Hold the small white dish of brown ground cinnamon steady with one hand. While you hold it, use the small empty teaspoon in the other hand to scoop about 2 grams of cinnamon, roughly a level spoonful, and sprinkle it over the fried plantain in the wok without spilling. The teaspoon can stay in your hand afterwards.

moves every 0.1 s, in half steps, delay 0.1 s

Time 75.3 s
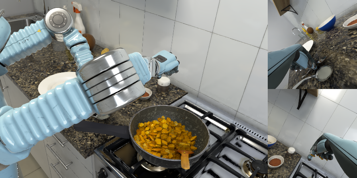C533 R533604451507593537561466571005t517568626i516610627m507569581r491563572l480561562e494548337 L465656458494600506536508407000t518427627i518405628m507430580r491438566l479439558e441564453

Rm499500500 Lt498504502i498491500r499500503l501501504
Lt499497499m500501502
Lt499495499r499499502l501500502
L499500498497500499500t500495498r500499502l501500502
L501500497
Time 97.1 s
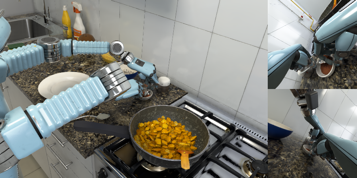C533 R511653484527588540580457541000t518581626i518597628m507572579r491564562l479562555e488584395 L528649496521596515410513541000t518420626i518403627m506427578r490437562l479438555e414605488

L492502509477500472500
L495500512471498482500
L496498514468496495500
L498492513466494505500
L501488513466494510500
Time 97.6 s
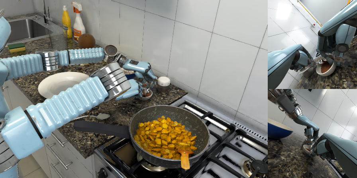C533 R511653484527588540580457541000t518581626i518597628m507572579r491564562l479562555e488584395 L527648499532594490411534531000t518420626i518403627m506427578r490437562l479438555e413615487

L502480515470490512500
L501478513474486515500
L500480512482486513500
L499488507490490510500
L501494502496496505500
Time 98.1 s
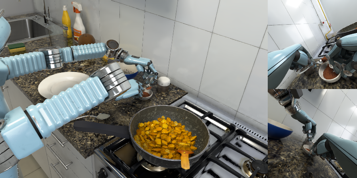C533 R511653484527588540580457541000t518581626i518597628m507572579r491564562l479562555e488584395 L527644501524593473406529516000t518420626i518403627m506427578r490437562l479438555e417611485

L500496500498498501500
hold
hold
hold
L500500500
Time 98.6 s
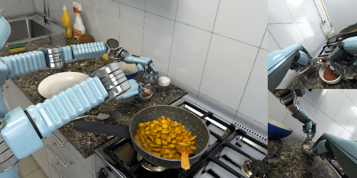C533 R511653484527588540580457541000t518581626i518597628m507572579r491564562l479562555e488584395 L527643501523593472405528514000t518420626i518403627m506427578r490437562l479438555e417610485

hold
hold
hold
hold
hold
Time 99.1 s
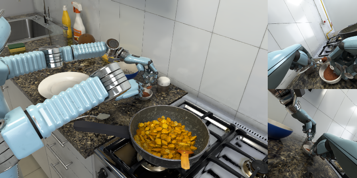C533 R511653484527588540580457541000t518581626i518597628m507572579r491564562l479562555e488584395 L527643501523593472405528514000t518420626i518403627m506427578r490437562l479438555e418610485

hold
hold
L499498498505502504500
L499498498511502507500
L501498497520504514500
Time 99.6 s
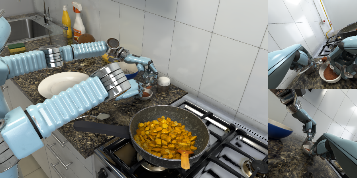C533 R511653484527588540580457541000t518581626i518597628m507572579r491564562l479562555e488584395 L527643501521594474405525515000t518420626i518403627m506427578r490437562l479438555e418609485

L499496498525504520500
L499496498528504521500e515454498
L499496498531506522500
L499496498531506522500
L501498497531504522500
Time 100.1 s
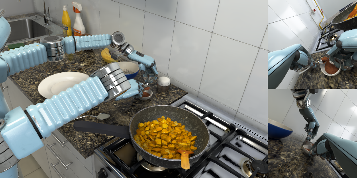C533 R511653484527588540580457541000t518581626i518597628m507572579r491564562l479562555e488584395 L526643502503600499403503523000t518420626i518403627m506427578r490437562l479438555e421599484

L500500496530504520500
L499498494530504520500
L497500495531502519500
L498500492533500518500
L496500489532500516500
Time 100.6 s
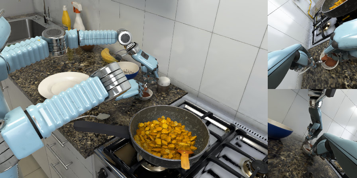C533 R511653484527588540580457541000t518581626i518597628m507572579r491564562l479562555e488584395 L525644503485595529405478523000t518420626i518403627m506427578r490437562l479438555e425591481

L496500489534500515500e509462488
L496504489534500515500e513464483
L495506487533500514500
L495510487531498515500
L496514489527492515500
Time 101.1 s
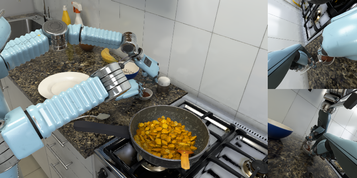C533 R511653484527588540580457541000t518581626i518597628m507572579r491564562l479562555e488584395 L523644501473578557409460512000t518420626i518403627m506427578r490437562l479438555e428582477

L504518491518486511500
L511514491510480506500
L517510493501478502500
L521504493492482498500
L518504492479496496500
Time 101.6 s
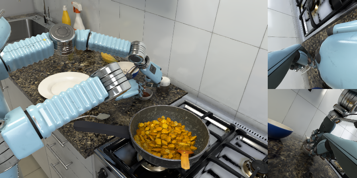C533 R511653484527588539580457541000t518581626i518597628m507572579r491564562l479562555e488584395 L525648499458571557412453493000t518420626i518403627m506427578r490437562l479438555e439584467

L515504489473510492500
L509502492473516485500
L503500494475518480500
L498498497479518475500
L495496498483518473500
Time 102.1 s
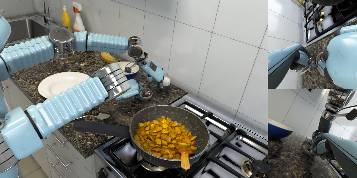C533 R511653484527588540580457541000t518581626i518597628m507572579r491564562l479562555e488584395 L529649496476587543407467515000t518420626i518403627m506427578r490437562l479438555e432588475

L493496499483518473500e443512546
L491496500482518471500
L491496500482518471500
L492498502482516471500
L492498502482516471500
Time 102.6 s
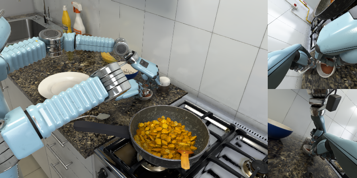C533 R511653484527588540580457541000t518581626i518597628m507572579r491564562l479562555e488584395 L528648496503595530406493533000t518420626i518403627m506427578r490437562l479438555e421593485

L492500502482514471500
L493502504480514472500
L492504507479512475500
L495502507477508479500
L496500509474504483500
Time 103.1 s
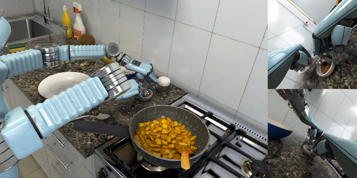C533 R511653484527588540580457541000t518581626i518597628m507572579r491564562l479562555e488584395 L528648496532595507413526542000t518420626i518403627m506428578r490437562l479438555e412612488

L496500509469500494500
L497498511466494505500
L499490514466488510500
L500486516470484512500
L498482517476480514500
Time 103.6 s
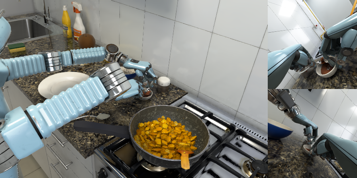C533 R511653484527588540580457541000t518581626i518597628m507572579r491564562l479562555e488584395 L527647499529594481410534526000t518420626i518403627m506428578r490437562l479438555e417614485

L500480516480478514500
L499482514487480510500
L499488507492488507500
L498494505497494502500
hold
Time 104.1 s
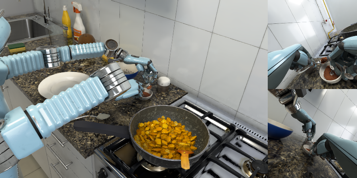C533 R511653484527588540580457541000t518581626i518597628m507572579r491564562l479562555e488584395 L527643502524593473404528510000t518420626i518403627m506428578r490437562l479438555e414611487

L499500498500500500500
hold
hold
hold
hold
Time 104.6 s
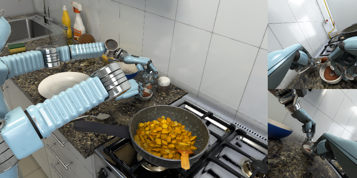C533 R511653484527588540580457541000t518581626i518597628m507572579r491564562l479562555e488584395 L527644502525593473404528509000t518420626i518403627m506428578r490437562l479438555e414610487

hold
hold
hold
hold
hold
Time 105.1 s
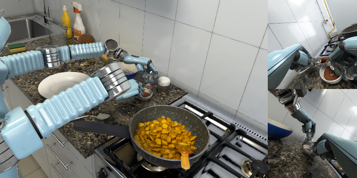C533 R511653484527588540580457541000t518581626i518597628m507572579r491564562l479562555e488584395 L527644502525593473404528509000t518420626i518403627m506428578r490437562l479438555e414610487

hold
hold
hold
L504492495
L509484488
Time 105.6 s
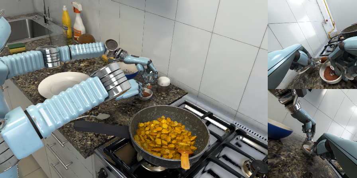C533 R511653484527588540580457541000t518581626i518597628m507572579r491564562l479562555e488584395 L527643502525593473404528509000t518420626i518403627m506428578r490437562l479438555e414611487

L518472478499502503500e511474496
L524460470
L529450463502504503500
L530448455502506503500
L528450448502508503500
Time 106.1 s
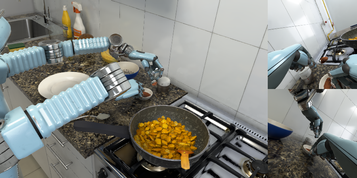C533 R511653484527588540580457541000t518581626i518597628m507572579r491564562l479562555e488584395 L533634494522594473404526512000t518420626i518403627m506428578r490437562l479438555e418604486

L522454442503514501500
L514458432503520501500
L508464424503522501500
L502468418504526500500e516476491
L499474418506528499500e515480489
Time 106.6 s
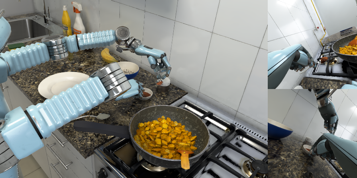C533 R511653484527588540580457541000t518581626i518597628m507572579r491564562l479562555e488584395 L536622474515595473408523531000t518420626i518403627m506428578r490437562l479438555e425596482

L502476418508528498500
L502482418510528497500
L503486420511528496500
L502490423514528497500
L504494422517528493500
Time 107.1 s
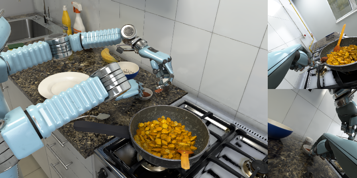C533 R511653484527588540580457541000t518581626i518597628m507572579r491564562l479562555e488584395 L536618452512597480420521556000t518420626i518403627m506428578r490437562l479438555e431593477

L504496422519528489500
L503500427520526486500
L504504434521526484500e513494486
L505506440522524483500
L506508441521522481500
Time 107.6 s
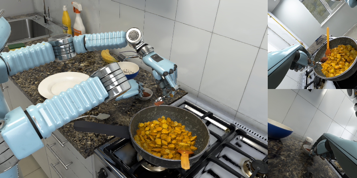C533 R511653484527588540580457541000t518581626i518597628m507572579r491564562l479562555e488584395 L538618433522597495440518578000t518420626i518403627m506428578r490437562l479438555e435592472

L504510447520522479500
L505508451520522479500
L505508451521522481500
L505508451523522480500
L505508456523522480500
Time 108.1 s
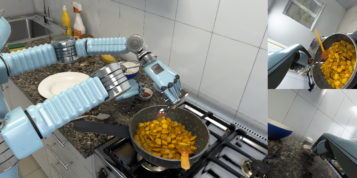C533 R511653484527588540580457541000t518581626i518597628m507572579r491564562l479562555e488584395 L540620421539592507459511590000t518420626i518403627m506428578r490437562l479438555e438593469

L503508461521522481500
L504506466520520479500
L504504470522520478500
L500502479521520477500e500496500
L499500487520518475500
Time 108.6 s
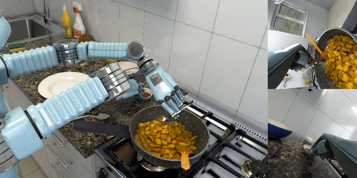C533 R511653484527588540580457541000t518581626i518597628m507572579r491564562l479562555e488584395 L542622412559579515479497598000t518420626i518403627m506428578r490437562l479438555e441594465

L500500496519516473500
L500500500519516473500
L499498503516516472500
L498498505516516472500
L500498509518516471500
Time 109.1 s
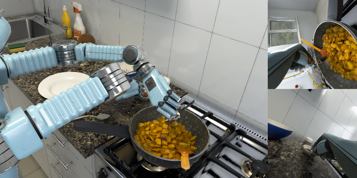C533 R511653484527588540580457541000t518581626i518597628m507572579r491564562l479562555e488584395 L543621411580558516492484598000t518420626i518403627m506428578r490437562l479438555e439596468

L500498512518516471500
L499498510516516472500
L500498509516516471500
L501498511516514472500e487518510
L500498509516512475500e489514509
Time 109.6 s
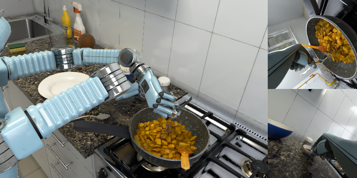C533 R511653484527588540580457541000t518581626i518597628m507572579r491564562l479562555e488584395 L544619414596528509501468595000t518420626i518403627m506428578r490437562l479438555e435604472

L499498507511510482500e493516504
L500498504506506490500
L501500502503502494500
hold
L500498500500500500500
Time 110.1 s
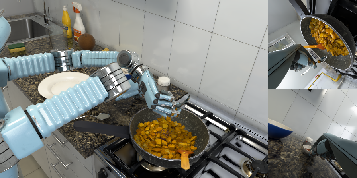C533 R511653484527588540580457541000t518581626i518597628m507572579r491564562l479562555e488584395 L544618415598517505502463593000t518420626i518403627m506428578r490437562l479438555e434606473

hold
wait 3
Rt498501499i500498499m500499498
Rt499500500i500499500m500499500
Rt500498500i500502500
Rt500494501i500504500m500500499 L497500499
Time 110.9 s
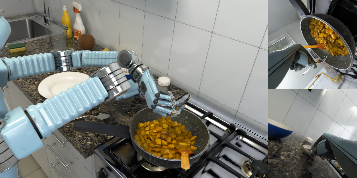C533 R511653484527588540580457541000t518580626i518597628m506571580r491564562l479562555e488584395 L544618415598518505502463593000t518420626i518403627m506428578r490437562l479438555e434606473

Rt499493501i498511500m500500499r500500502l500500502
Rt498490501i498512500m500499500r500498504l501498504
Rt498496500m501499501r500498505l501499505
Rt499499499m501498501r500499505l501499504
Rt499499499l501500503
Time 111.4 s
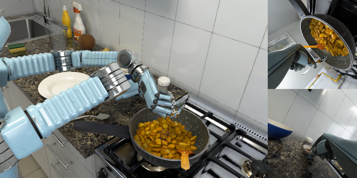C533 R511653484527588540580457541004t518570628i516610628m507571581r491562566l479560558e488584395 L544618415598518505502463593000t518420626i518403627m506428578r490437562l479438555e434606473

Rt498498499r500500503
Rr499501502l501500502
hold
Rr500501501
R500494500 L500496500501498502500
R500486500 L501490502500494504500
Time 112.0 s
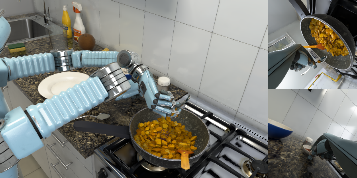C533 R511653484527588540580457541007t517567627i516611628m507570581r491563571l479560563e488584395 L544618415598518505502463593000t518420626i518403627m506428578r490437562l479438555e434606473

R499476498t499501500m499499501 L504482502500490512500
R499468498 L504474502499484519500
R496464498e499472494 L505468504501478522500
R489462497e495468496 L506466506502474524500
R482458496e494466494 L508464507500474525500e514428476
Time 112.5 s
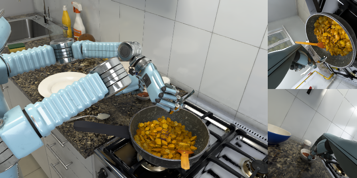C533 R511646484527588540580457541007t517567627i516611628m506570582r491563571l479560563e489579393 L545613417593532520494462592000t518420626i518403627m506428578r490437562l479438555e436596471

R474452494e492462493 L508464507500476525500
R474454494e492464493 L507464505499476523500
R479468496 L507468508499476523500
R487478498 L506468506502480520500
L504480502501486513500
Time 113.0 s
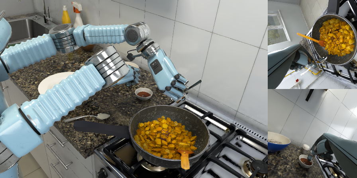C533 R505635483527588540580457541007t517567627i516611628m506570582r491563571l479560563e487570392 L547604421576552539482458589000t518420626i518403627m506428578r490437562l479438555e441579463

R498498501 L503488501499492507500
hold
hold
R499500498 L499498498502500499500
hold
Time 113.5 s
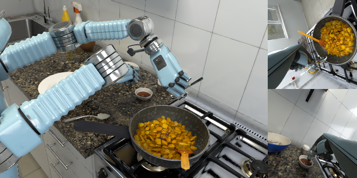C533 R504635483527588540580457541007t517567627i516611628m506570582r491563571l479560563e486570392 L547602421571555544479457588000t518420626i518403627m506428578r490437562l479438555e443575458

hold
hold
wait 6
Li501504499m499501497
Lt498497499i502504499m499501496
hold
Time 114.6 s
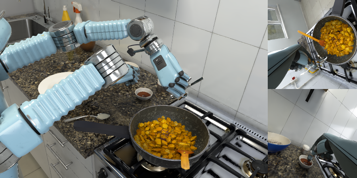C533 R504635483527588540580457541007t517567627i516611628m506570582r491563571l479560563e487570392 L547602421571555544479457588000t518420626i518403627m506428578r490437562l479438555e443575458

hold
hold
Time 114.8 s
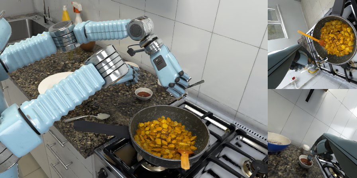C533 R504635483527588540580457541007t517567627i516611628m506570582r491563571l479560563e487570392 L547602421571555544479457588000t517421626i519403627m506427577r490437562l479438555e443575458

hold
hold
hold
Lt500496499
hold
hold
hold
hold
hold
hold
hold
Lt501496499
hold
Lm500502497
hold
Rm501499500
Lm500502497
hold
Rm499500500
hold
Lm500502497
hold
hold
hold
hold
Li500503499
Rm501499500
hold
hold
Li499504499
hold
hold
Lm500502497
hold
Rm499500500 Li501503499
Lm499502497
hold
hold
Li500504499
Ri500499500
hold
Lt500497499
hold
hold
Rm501499500
Lr500499500
hold
hold
Lm500500499
Rm500500501
hold
hold
hold
hold
hold
hold
hold
Rt500500499m499500500
hold
hold
hold
Rt500499500
hold
hold
Rt499500500
Rm501500500
Lt500498498
hold
hold
hold
hold
Lt499497500
hold
hold
hold
Li500503499
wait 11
Rm499500500
hold
hold
hold
hold
Lm499500500
hold
hold
Lt500497499
Rm501500500
Li501503500
hold
hold
Li500504499
hold
hold
hold
hold
hold
hold
Lm499501500
hold
hold
Li501503499
hold
hold
hold
Rm499500500
Li500503499
hold
Li499503499
hold
Lt500496499
hold
hold
hold
Rm501500500
Li501504499
hold
hold
hold
hold
hold
Li500504499
done
